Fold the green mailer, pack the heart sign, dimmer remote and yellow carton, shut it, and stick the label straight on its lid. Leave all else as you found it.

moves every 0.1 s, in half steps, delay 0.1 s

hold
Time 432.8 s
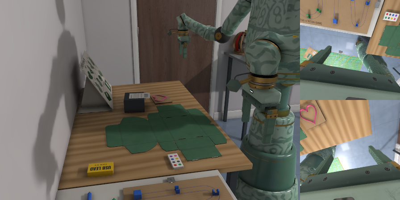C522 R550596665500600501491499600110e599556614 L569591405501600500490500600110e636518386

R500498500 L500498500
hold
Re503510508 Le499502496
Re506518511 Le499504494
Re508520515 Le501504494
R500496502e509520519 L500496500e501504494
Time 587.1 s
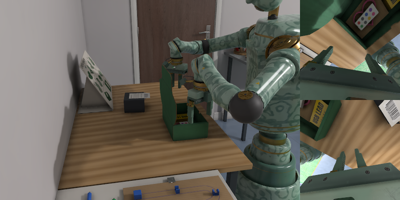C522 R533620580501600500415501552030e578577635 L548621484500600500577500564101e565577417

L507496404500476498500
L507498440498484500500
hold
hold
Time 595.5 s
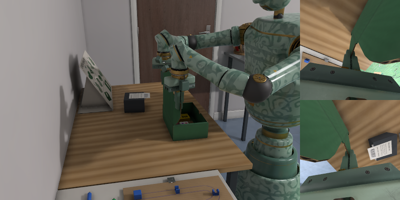C522 R516607558499600500401499516002e554567618 L526608484499600500590501544002e580572440

R525500492498550502500 L523500515501450504500e508492485
R525500490499550504500 L523500517501450504500e506490487
R525500490497550505500 L521500517501450506500
R524502488495550507500 L521502519503450508500
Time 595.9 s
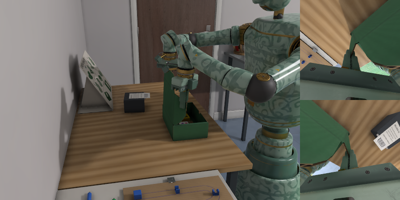C522 R521608556496600499415497552002e554565621 L530608487496600499567504575002e582570437

R524502486495550507500e503500506 L520504521503452508500
R524504484493548509500e500498500 L518504522504452510500
R522504482493548509500e500494502 L518506522504452512500
R522506482491548509500 L518506524506452511500
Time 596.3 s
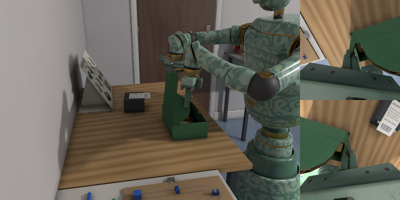C522 R526609553488599498441494580002e555564623 L534609491488599498534506594002e583568435

R522506482492546511500 L516508524506454513500
R521508480490544514500 L514510524506454515500
R519512481488544516500 L516512522507456519500e502512500
R522518484488536524500 L517518520506464527500
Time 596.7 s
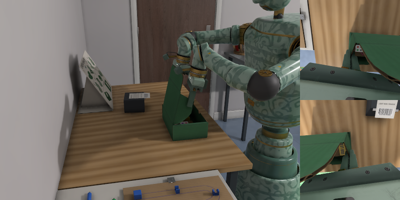C522 R531611550478597497474497596002e555562623 L538611496477597496497503600002e583567434

R525524490489526532500 L521524517503474534500
R528532496490514540500 L524534512498486541500
R527540502495504547500 L525540506495496545500
R523544503498500549500 L525544504491500548500
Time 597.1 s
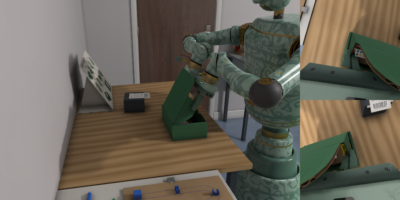C522 R536617548451587493491503600002e556567624 L542617499451587492480497598002e585573433

R519540503497500545500 L521540503491500544500
R512524502500500528500 L513524504494502527500
R504508499 L504508501
hold
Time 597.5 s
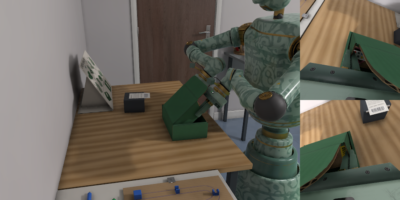C522 R540623548430571489490505599002e558577624 L546623500430570490481496598002e590585433

hold
L500500502498500500540
L500500502498500500540
L500500500498500500540
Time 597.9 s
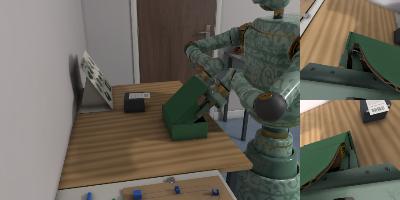C522 R540623548430571489489504599002e558577624 L546623500430570490481496598029e590585433

L500500498500500500540
L500500498500500500540
L500498500500500500529
hold
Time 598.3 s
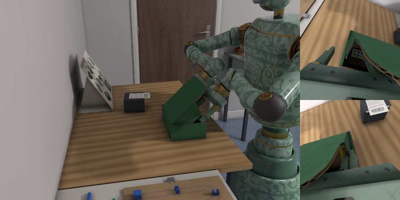C522 R540623548430571490490503599002e558577623 L546624500430571490481496598105e590585433

hold
L504496499498500498500
L516484501497504494500
L531470503498506488500
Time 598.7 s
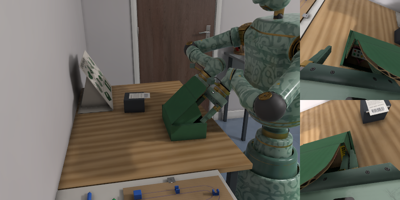C522 R540623548430571490490503599002e558577623 L547623500431571489482497598110e590585433

R500500500498500500500 L537464504498504486500
L536466496498504484500
L526480458500502474500
L515492417505500465500
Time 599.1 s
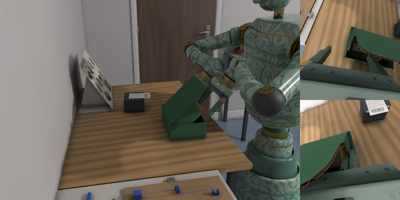C522 R540623548430571490490503599002e558577623 L554616499439579491485500599110e588580433

L507496404508504462500
L496494412513510464500
L473494445522518470500
L451494481529526481500
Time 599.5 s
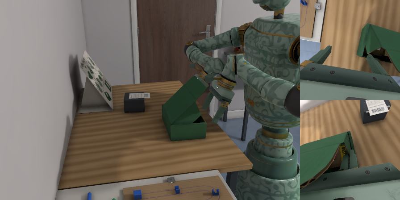C522 R540623548430571490490503599002e558577623 L554615479463593501490495599110e603573415

L439494501533530489500
L437494510533532491500
L437494514533532493500
L438494520533532493500e470528529
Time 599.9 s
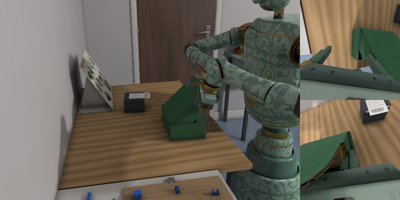C522 R540623548430571490490503599002e558577623 L540614480476592531510470595110e607574414

L435498535533530493500
L433504553529526493500
L443510574518518497500
L455518590
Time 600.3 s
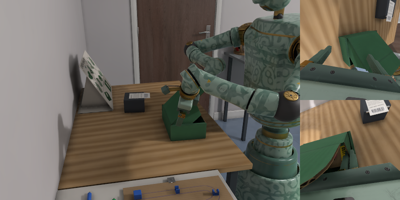C522 R540623548430571490490503599002e558578623 L526614488491582556526448581110e597580423

L462522597
L468524592498500500500
L481530558
L497536519498500502500
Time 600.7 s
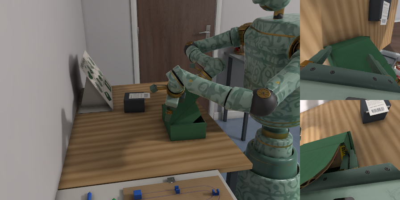C522 R539623548430571490490503599002e558577623 L518619508492582557528446580110e585583438

L504540501
L506538501
L517522503498502502500
L527508504499504504500
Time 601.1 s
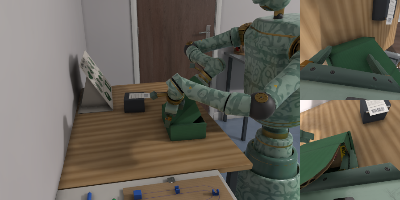C522 R539623548430571490490503599002e558577623 L519627509491582557528447580110e586587441

L520500501
L509500503500502500500
hold
hold
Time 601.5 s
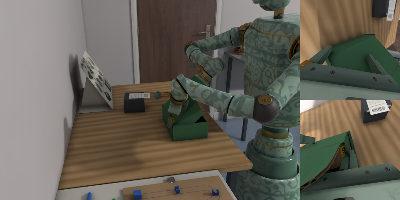C522 R540623548430571489489504599002e558577624 L522627509491582557531448580110e588589439

R494500499502502502538
R495498497
R510484498503500495500
R529468502505498491500
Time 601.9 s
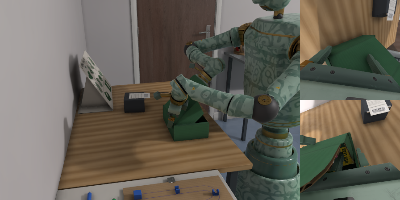C522 R540623548431571490489504599040e558578623 L522628509491582557530448580110e588589439

R537464504507496491500
R540464498506496487500
R548460470506498477500
R559458440505500465500 L502500500
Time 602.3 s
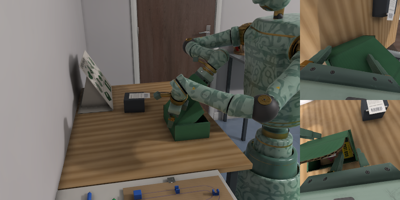C522 R548615547438578491486501599040e556572621 L522627509491582557530448580110e588589439

R565458423506500459500
R562462419505500455500
R544480420505500453500e494486422
R524502421504500451500e502520433
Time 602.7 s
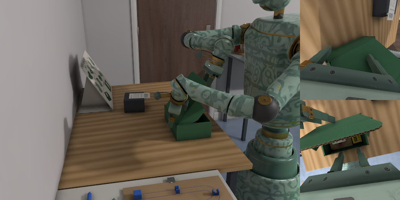C522 R560607531465593495486500599040e550559603 L522627509491582557531448580110e588589439

R514514421504500451500e506530434
R509520428505500455500e510534436
R505534455502500471500
R502550486498500490500
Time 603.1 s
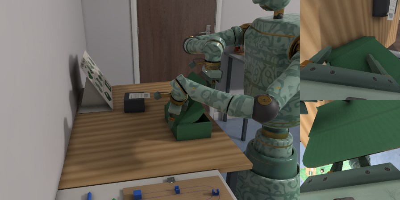C522 R563610516498600501486499599040e551564588 L522628509491582557531448580110e588589439

R500560500500500498500
R496562503
R494562501
R492562501e515554504
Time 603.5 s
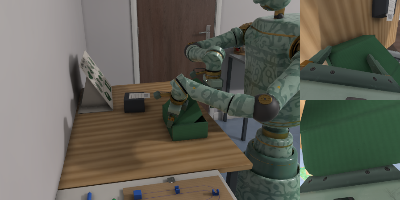C522 R565621515498600499486501599040e553572587 L521627509490581557531448580110e588588439

R488558502
R486552502
R480552503
R480550501
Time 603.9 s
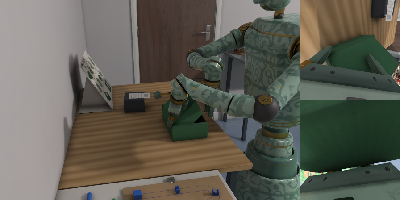C522 R564631515497600499486500599040e556582587 L521627509490581558531447579110e588589439

R488542502 L506508501498504500500
R500538502 L508508501498506502500
R502540502 L508508501499508504500
R500540502e516532501 L508510501499508504500
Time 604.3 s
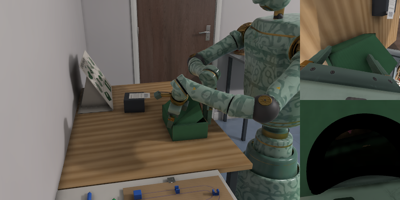C522 R562640515499600500486500599040e558587587 L522628509491582557535449579110e588589439

R500538502 L508510501501508504500
R502532502 L508512501501508504500
R502520502 L508512501499508504500
R502510502 L508514501499510504500
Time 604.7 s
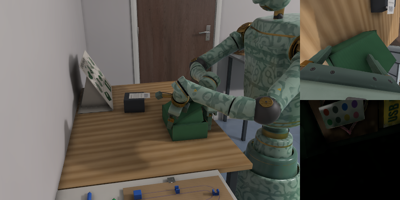C522 R563647515500600500486500599040e561593588 L523629509491582557542451577110e589590438

R502504502 L508516501499508504500
R504500501 L508518499496506503500
R504498501 L508520499
R502498502 L506518499
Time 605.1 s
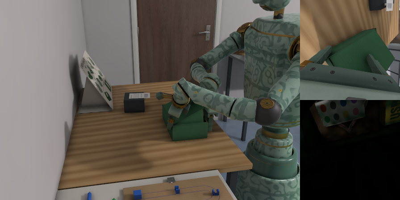C522 R564648515500600500486500599040e562594588 L524630509491581558546451574110e590591438

hold
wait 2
R498498500500500500500
hold
hold
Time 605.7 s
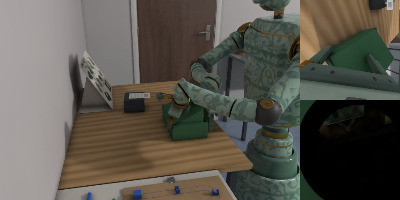C522 R564648515500600500486500599040e562594588 L524631509491581559546451574110e590591439

R506498499 L504520497
R514498502 L504526497
R519496503 L504530499
R519490503 L504532499
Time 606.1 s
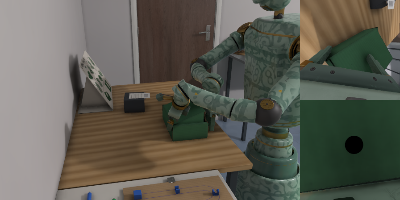C522 R567648516500600500486500599040e562594588 L524632509491581558547452574110e590592439

R520482501 L504530499
R518474501 L502522500
R516466501 L500520500
R512458502 L500518500
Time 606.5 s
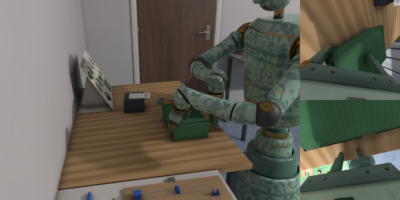C522 R571643516500600500486500599040e561592588 L524637509492581558547452574110e591594440

R506446499e485466494 L500516500
R502440500e483462493 L500516498
R502462500
R500488500
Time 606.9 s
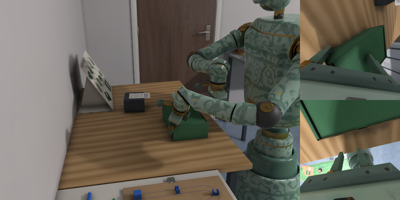C522 R572632516499600500486500599040e557584587 L524638509492580559547451574110e591595440

hold
L500514498
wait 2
R498500500
R496500501
hold
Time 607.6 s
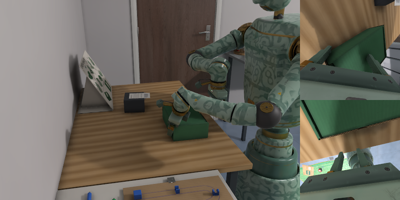C522 R572631516500600500486500599040e556583587 L524638509492580559547450573110e591595440

hold
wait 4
R484482541500500502500 L498496498
R466464582499500504500 L496476499
R461456599499500506500e490470603 L494460501
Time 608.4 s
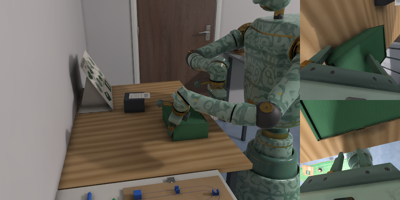C522 R570630520499600500486500599040e555581591 L524638509492581558546451574110e591595440

R463456601499500506500e500472601 L496450501
R463458599499500508500e506468602 L495430497498502500500
R459460598501500508500e514468601 L497416496494504501500
R455460598500500512500e524472600 L505430495486512502500
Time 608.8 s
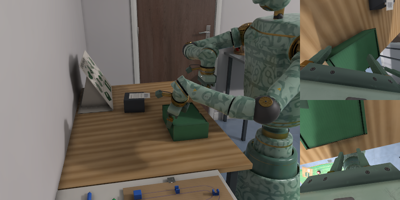C522 R561621541494600498486501599040e554575614 L523626508492582557547453575110e588589438

R450460597499502518500e532478600 L515456492478522503500
R442466592496504525500e544494598 L519478491474526504500
R434474583488508528500 L519490491474524504500
R439488564478516528500 L519496491474524504500
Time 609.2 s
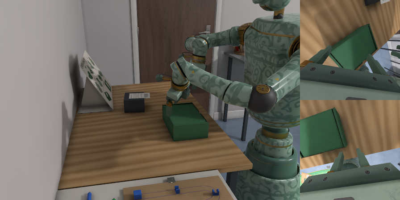C522 R550612562480598496487502599040e562571636 L525615507497589545558465573110e583579438

R444500545471522525500 L519498489474526504500
R450508530467524521500 L519500489474526504500
R455510521463526520500 L519502489474524504500
R458512517460528518500 L519502489474524502500
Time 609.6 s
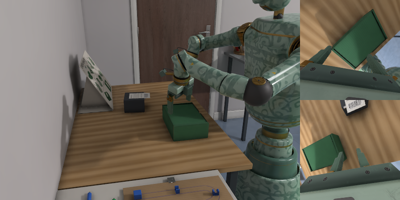C522 R537612572462590480500521598040e576577652 L529615504500596527573481566110e581574440

R462512514460526516500 L519500489474524502500
R463514512460526514500 L517500489472526504500
R463516510460526514500 L517500489474524504500
R465516508459526512500 L509500495486514502500
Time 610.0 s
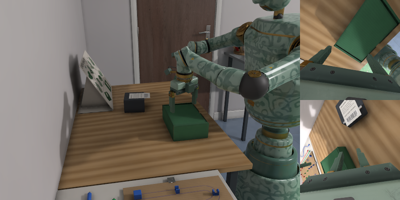C522 R528615576446577465515550585040e589580660 L533615502501600507585496553110e578569442

R467516507459526512500 L504500497496504501500
R465516508457528513500
R465516508457528513500
R467516507459526512500
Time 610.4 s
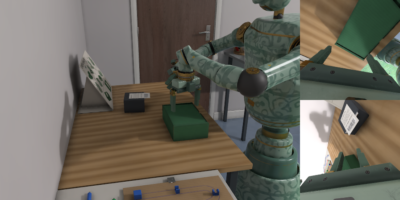C522 R520618578432559456525575562040e597585663 L534615501500600500588500548110e577568443

R467516507459526512500
R467516509457528513500
R467516511457528513500
R469518511459526512500
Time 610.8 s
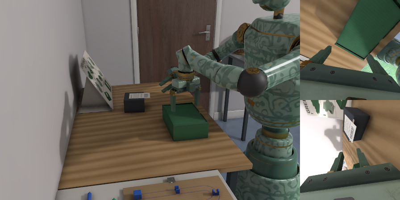C522 R512621580418538457527592530040e604598658 L534615501500600500588500548110e577568443

R471518511461526510500
R483512507475516506500
hold
R500500500498502500500
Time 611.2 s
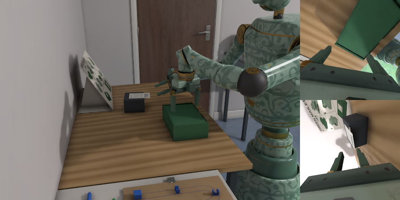C522 R506624582409522463523597501040e613614646 L534615501500600500588500548110e577568443

hold
hold
hold
hold
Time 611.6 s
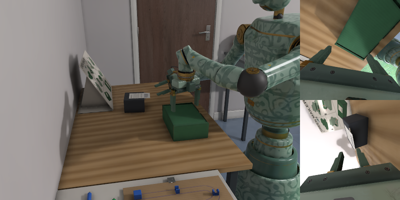C522 R506624583409521464522597500040e613614646 L534615501500600500588500548110e577568443

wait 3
R502498500
hold
R502498500
hold
hold
R488524502500500512500
R476544502499500522500
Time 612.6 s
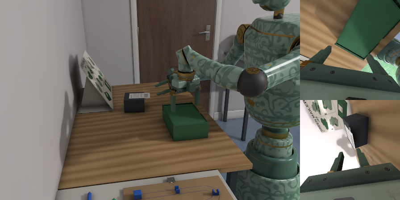C522 R505624583409520464521598500040e613614646 L534615501500600500588500548110e577568443

R470534501500500516500
R465512499
R465502499500500502500
R467500499500500502500
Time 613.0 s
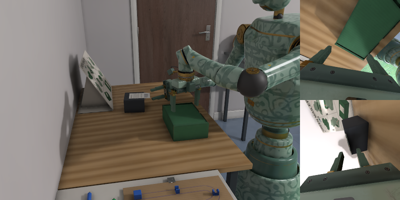C522 R498631582407511464511599501040e614621636 L534615501500600500588500548110e577568443

R480498501
hold
hold
R502500500
R502500500500500500460
